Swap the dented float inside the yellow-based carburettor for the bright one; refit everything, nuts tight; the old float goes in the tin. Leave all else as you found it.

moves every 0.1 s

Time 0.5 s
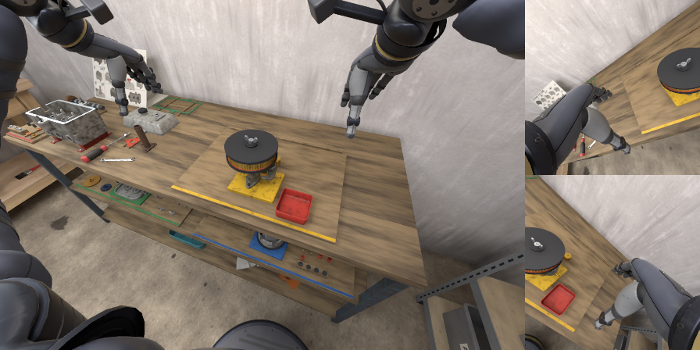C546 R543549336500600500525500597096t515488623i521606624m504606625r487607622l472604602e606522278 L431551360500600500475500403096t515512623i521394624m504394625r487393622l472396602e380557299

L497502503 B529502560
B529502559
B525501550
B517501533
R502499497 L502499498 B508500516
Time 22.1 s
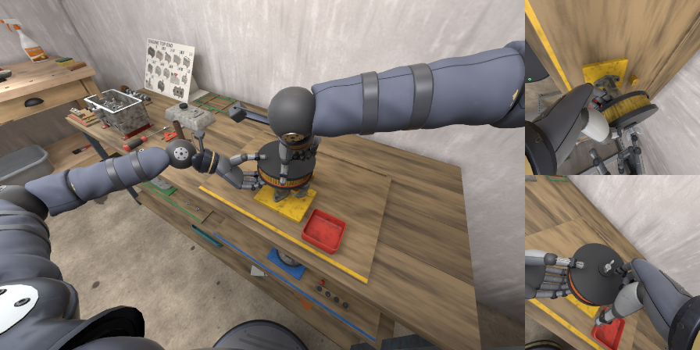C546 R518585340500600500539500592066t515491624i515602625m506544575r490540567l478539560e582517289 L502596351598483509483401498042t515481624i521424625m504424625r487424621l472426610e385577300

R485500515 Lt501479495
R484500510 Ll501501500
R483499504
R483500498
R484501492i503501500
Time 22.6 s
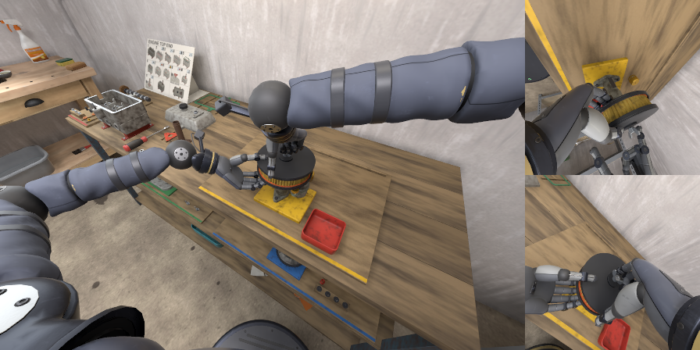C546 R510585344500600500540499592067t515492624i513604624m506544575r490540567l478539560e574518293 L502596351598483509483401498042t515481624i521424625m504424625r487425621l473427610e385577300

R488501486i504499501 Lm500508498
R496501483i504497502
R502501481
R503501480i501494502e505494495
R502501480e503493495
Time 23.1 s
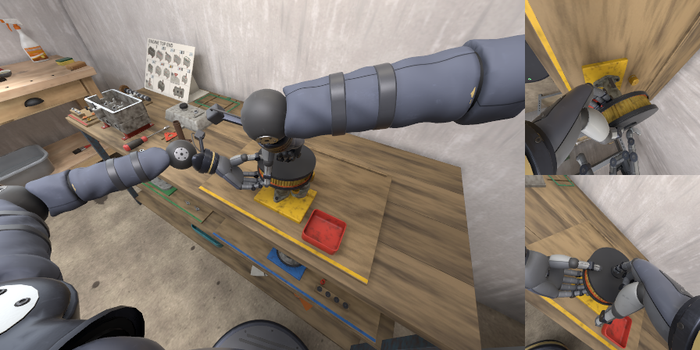C546 R509585336500600501539499592068t515492624i519605624m506544575r490540567l478539560e574516291 L502596351598483509483402498042t515481624i521424625m504424625r487425621l473427610e385577300

R501500486i499494502
Ri498497501
Ri498501500
Ri498502499
hold
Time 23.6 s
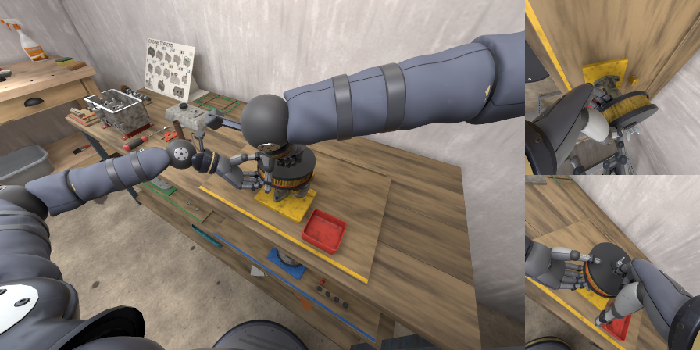C546 R509585333500600500539500592065t515491624i516599626m506544575r490540567l478539560e575515291 L502596351598483509483402498042t515481624i521424625m504424625r487425621l473427610e385577300

Ll499500500
hold
hold
Ll500501500
hold
Lr500503500
Ll501501499
hold
hold
Lt500479495l500501500
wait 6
R513500499
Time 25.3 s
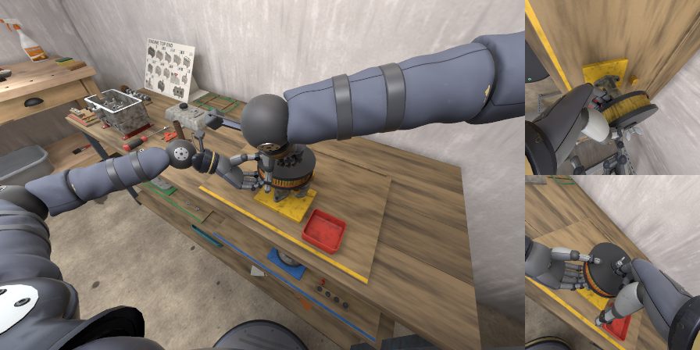C546 R509585333500600500539500592065t515491624i516599626m506544575r490540567l478539560e575515291 L502596351598483509483402498042t515481624i521424625m504424625r487424622l473427609e385577300

R524500501
R526499510
R518500520
R503500523
R492500521
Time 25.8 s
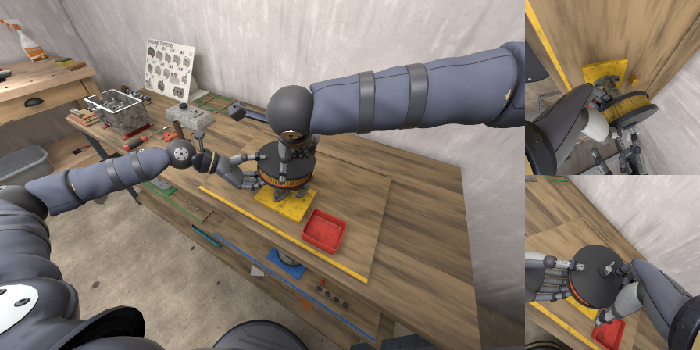C546 R517585341500600500539500592065t515491624i516599626m506544575r490540567l478539560e582517290 L502596351598483509483401498042t515481624i521424625m504424625r487424622l473427609e385577300

R486500515
R485500510e483501506
R483500503i501505499e483498504
R481500498
R483500492i504505499 Lr501504499
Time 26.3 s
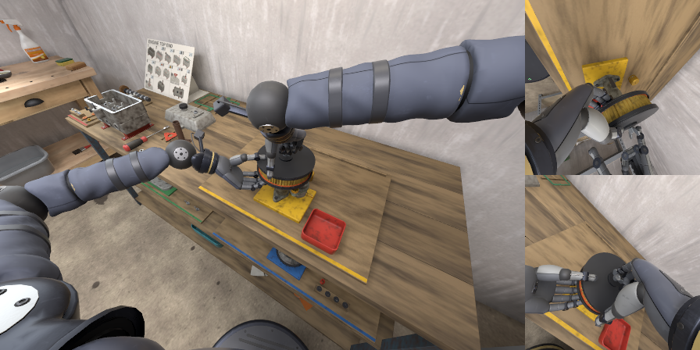C546 R510585344500600501540499592068t515491624i512605624m506544575r490540567l478539560e574518293 L502596351598483509483401498042t515481624i521424625m504424625r487424622l473427609e385577300

R488501487
R496501484i505497502
R501501482i503494502 Lr500503500
R502501480i502492503 Ll499501500
R503501479i500491503 Lt501479495
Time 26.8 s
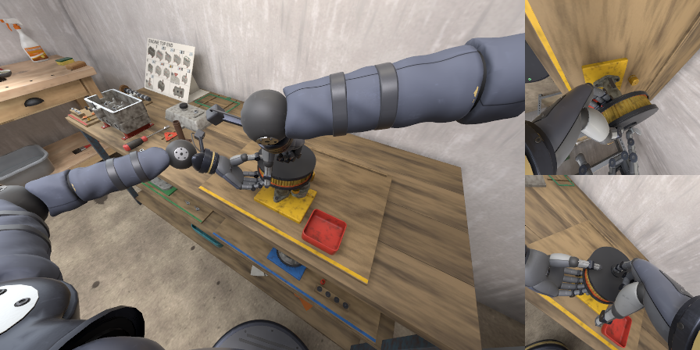C546 R509585337500600501539499592069t515492624i519607624m506544575r490540567l478539560e574516291 L502596351598483509483402498042t515481624i521424625m504424625r487424622l472427609e385577300

R513500484i499492503
R525499494 Lr500504499l500502500
R525500509i497500500e520500493
R518500520i497503499e511502497
R503500524
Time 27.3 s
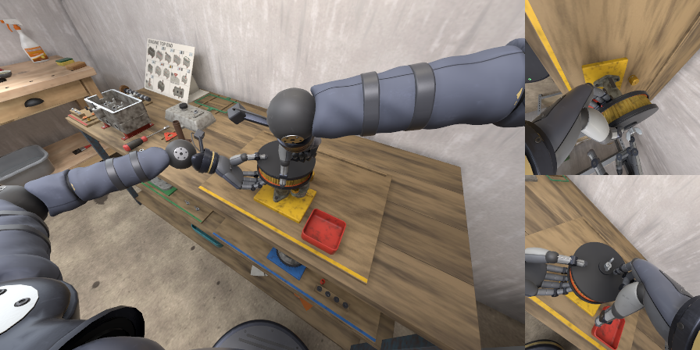C546 R518585339500600500539500592066t515491624i516601625m506544575r490540567l478539560e582516289 L502596351598483509483401498042t515481624i521424625m504424625r487425622l472428609e385577300

R492500521 Lm500508498
R486500515 Lt500479495
R484499510
R483499503 Ll501502500
R482500498
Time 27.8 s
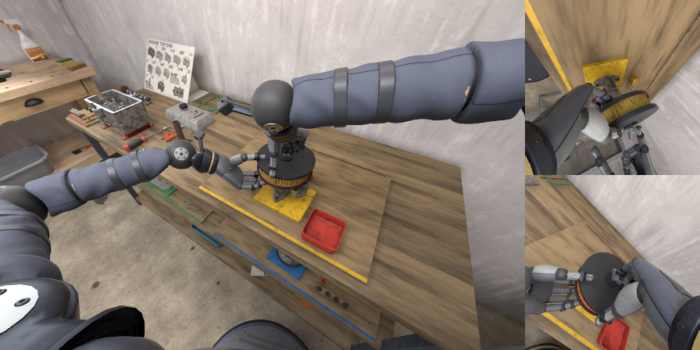C546 R511585344501600500540500592066t515491624i513602625m506544575r490540567l478539560e575518293 L502596351598483509483401498042t515481624i521424625m504424625r487425622l472428609e385577300

R484501492i503502500
R488501487 Ll500501500
R496501483i503497501e500494497 Li500512498
R502501481i502495502
R503501480
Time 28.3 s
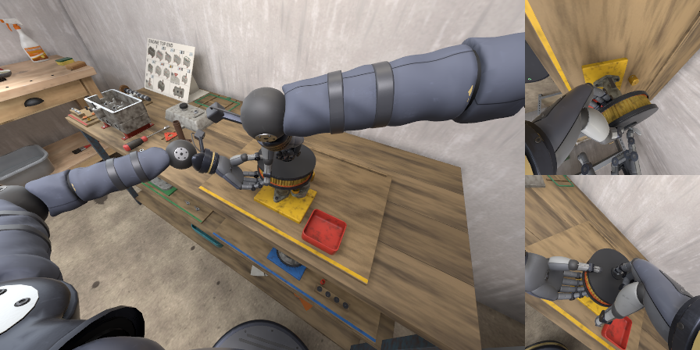C546 R509585338500600501539499592067t515491624i518603625m506544575r490540567l478539560e574516292 L502596351598483509483402498042t515481624i521424625m504424625r487425622l472428609e385577300

R504501480i499496501
R514500486
R524499495
R525499509i498502499
R518500520
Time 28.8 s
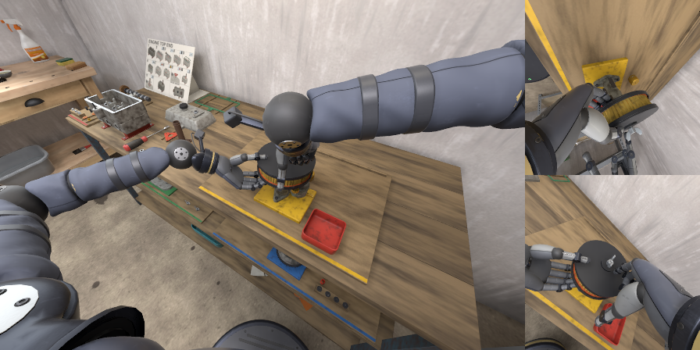C546 R517585336500600500539500592066t515491624i516601625m506544575r490540567l478539560e581516289 L502596351598483509483401498042t515481624i521424625m504424625r487425622l472428609e385577300

R504500524e497504503
R492500521e488503506
R485500515e483502507 Lr501503500
R484500510
R484499504
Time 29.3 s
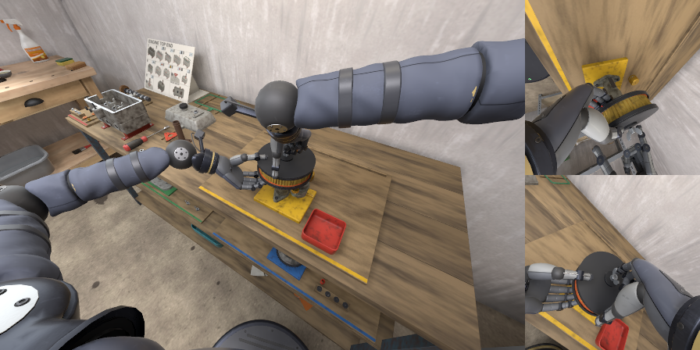C546 R513585345501600500540500592066t515491624i513602624m506544575r490540567l478539560e577518292 L502596351598483509483401498042t515481624i521424625m504424625r488425622l472428609e385577300

R483500498i503501500 Lr500504499
R485501494
R490501492i503498501
R495500493i502496502
R498500496 Lr500503500
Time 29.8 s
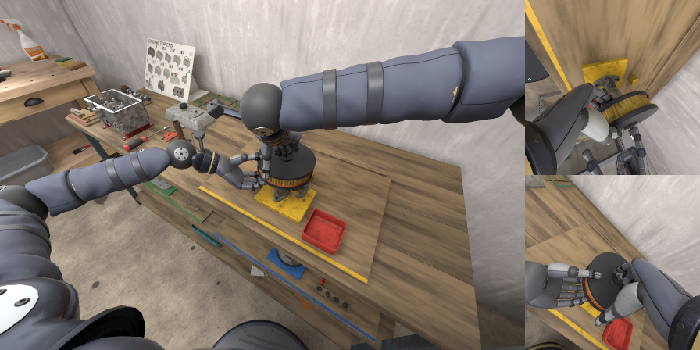C546 R508585342500600500539500592067t515491624i516603625m506544575r490540567l478539560e573518293 L502596351598483509483402498042t515481624i521424625m504424625r487425622l472428609e385577300

Ri500499500 Lt499479495
Ri499500500
Lr501504499
Lt500479495
hold
hold
R500500500
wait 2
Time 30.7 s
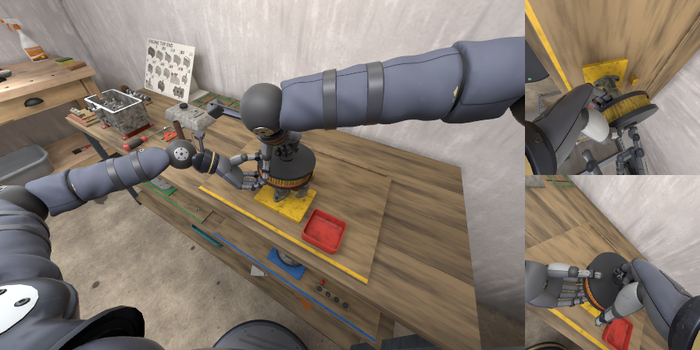C546 R508585342500600500539500592066t515491624i515602625m506544575r490540567l478539560e573518293 L502596351598483509483401498042t515481624i521424625m504424625r488425622l472428609e385577300

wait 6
Lr500503499
hold
hold
Lr500503500
R500500500500499500500t500504500i500497500
R503499503500494500500t500512500i500489500
R507499507500488500500t500512500i500488500
R511499512500481500500t500511500i500488500 Lr500504499
R514500515500475500500t500512500i500487500e530508494
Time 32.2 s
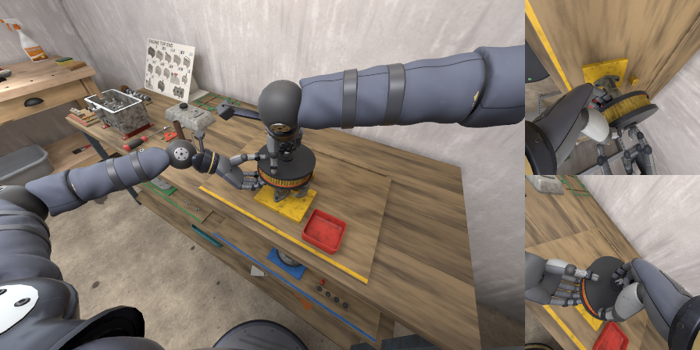C546 R510585345501600500523500597047t515504624i515589625m506544575r490540567l478539560e579520292 L502596351598483509483402498042t515481624i521424625m504424625r487425622l472428609e385577300

R515499516500473500500t500512500i500488500e532509492
R514499515500474500500t500511500i500488500e530512493 Lr500503500
R511499512500478501500t500510500i500489500e523512495
R508499509500484501500t500509500i500495500
R504500505500492500500t500498500 Lr501504499
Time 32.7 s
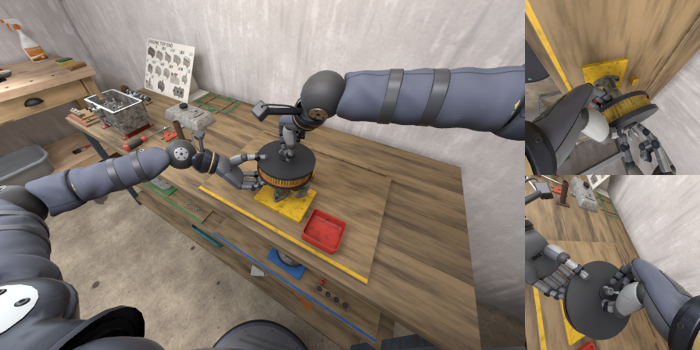C546 R517585352500600500482500598021t515521625i515571625m506544575r490540567l478539560e592525289 L502596351598483509483401498042t515481624i521424625m504424625r487425622l472428609e385577300

Rt500505499i500491499m500500498r500500498l500500499
Rt500501500i500498500m500500499r500500499
Rt501510498i501492498m500500499r500500498l501500499
R501499499t500501500i500503500m500500501r500500501l501500500
hold
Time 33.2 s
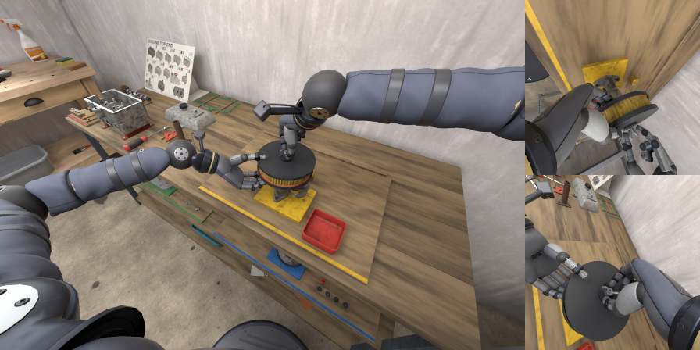C546 R517585353500600500480500598014t516526624i516566625m506544574r490540566l479539559e592525289 L502596351598483509483402498042t515481624i521424625m504424625r488425622l472428609e385577300

Ri499504501
R500500500
hold
hold
hold
hold
Lr500503500l501501500
hold
hold
Lt501479495r500504499l500501500
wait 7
R500500499t500505500i500495500
R499500498
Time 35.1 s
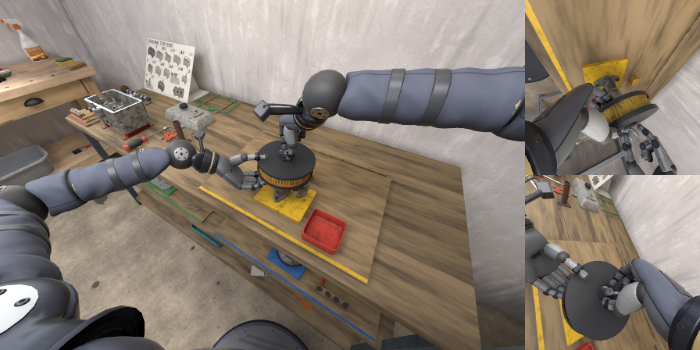C546 R517585353500600500480500598014t515526624i515567625m506544574r490540566l479539559e592525289 L502596351598483509483402498042t515481624i521424625m504424625r487425622l473427609e385577300

Ri500495500
Rt499504500i500495500 Lt500479495
Ri500495500
Rt500503500i501495500
Rt500504500i500495500
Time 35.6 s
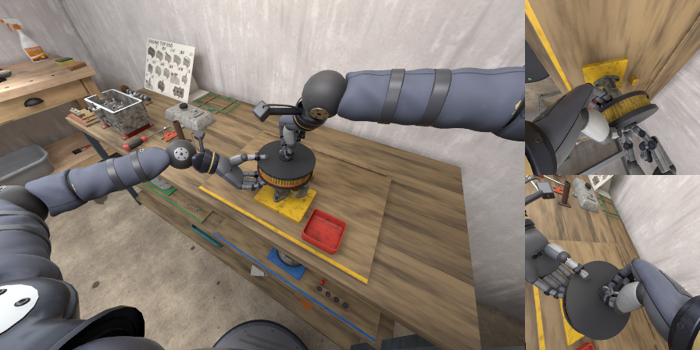C546 R517585352500600500480500598006t515531624i516561626m506544574r490540566l479539559e592525289 L502596351598483509483402498042t515481624i521424625m504424625r487425622l473427609e385577300

Rt500504500i500499500
Rt500501500i500496499
Rt501505498i502492497m500500499r500500498l500500499
Rt501509497i502488496m500500497r500500497l500500497
Rt501511497i502487496 Lm501508498
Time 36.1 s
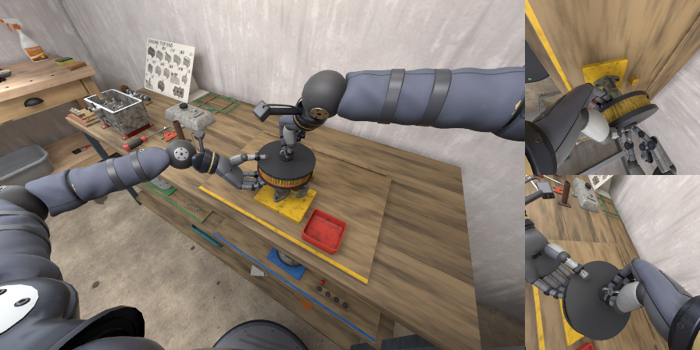C546 R517585353500600500480500598003t515533624i516559625m506544572r490540564l479539557e592525289 L502596351598483509483402498042t515481624i521424625m504424625r487425622l473427609e385577300

Rm500500497r500500497l501500497 Ll500501500
Rm500500497r500500497
Rt502510497m500500497r500500497l501501498
Rm500500497r500500497l500500498
hold
Rm500500497r500501497l500500498
hold
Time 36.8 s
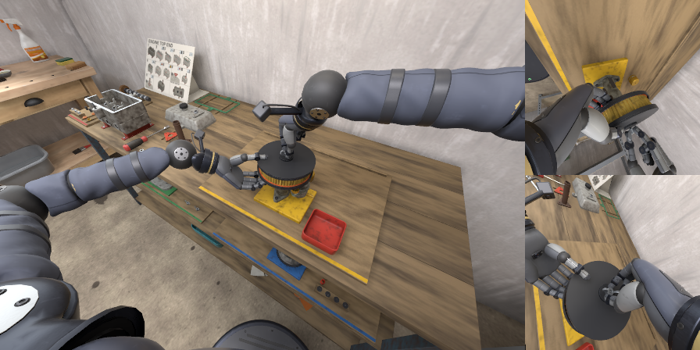C546 R517585353500600500480500598003t514534624i516559626m506544568r491540559l479539554e592525289 L502596351598483509483402498042t515481624i521424625m505424625r487425622l473427609e385577300

Rm500500497
Rm500500497r499501499l500501499
hold
hold
Rm500501499r500501499l500501499
hold
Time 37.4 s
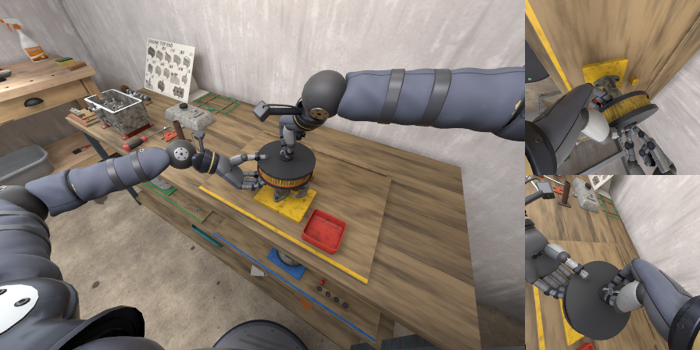C546 R517585353500600500480500598003t514534624i516559626m507545563r490542557l478541551e592525289 L502596351598483509483402498042t515481624i521424625m505424625r487425622l473427609e385577300

R500499499500498500500
R500499499500493500500
R501500499500488500500
R501500499500482500500
R500499499500478500500
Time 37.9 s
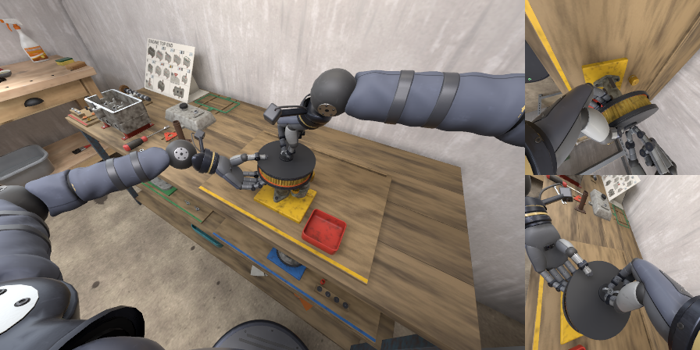C546 R517585352501600500460501592003t515534624i516559626m507545563r490542556l478541551e595528288 L502596351598483509483402498042t515481624i521424625m505424625r487425622l473427609e385577300

R500498500500480500500
R501496500500486501500
R500491499500493501500
R500487499e500494498
R500485499e498491498
